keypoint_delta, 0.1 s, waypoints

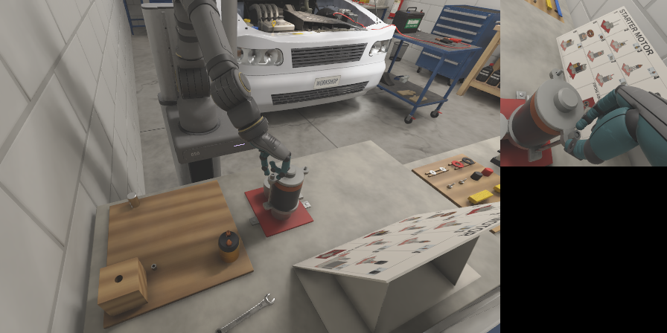R 70 383 402, 0 100 1, 90 1 -43, 8, tips 13 25 104, 13 54 105, 6 37 63. Base. Camera 1379, 3 67 74, 100 -4 0

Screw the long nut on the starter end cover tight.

R499500501499501471506500525t500500500i500500501m500500500 B500500500
